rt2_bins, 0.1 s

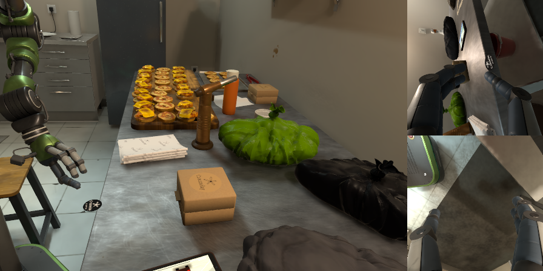R 599 -221 825, 0 0 -100, 100 0 0, 126, tips 0 -75 146, 12 74 147, -12 74 147. L 329 201 862, 92 9 -38, -38 -2 -93, 34, tips 0 26 146, 12 -25 147, -12 -25 147. Camera 889 -74 1271, -50 74 -45, 81 58 6

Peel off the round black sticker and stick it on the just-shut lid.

0 128 128 128 128 128 128 0 128 128 128 128 128 128 128 128 128 128 129 128 128 128 128 187 128 128 128 128 128 128 128 128 128
